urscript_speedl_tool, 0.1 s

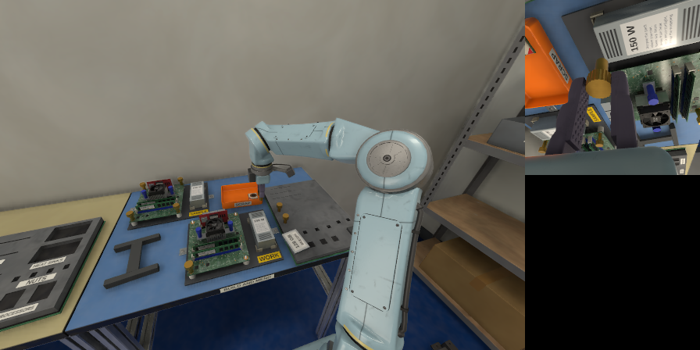R -3 395 517, -1 100 0, 22 1 -98, 22. Camera 526, 0 53 85, 100 0 0

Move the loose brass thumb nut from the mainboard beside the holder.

speedl(in_tool([0.238, -0.019, 0.070, 0.02, -0.03, 1.83]), a=5)
rq_move(199)
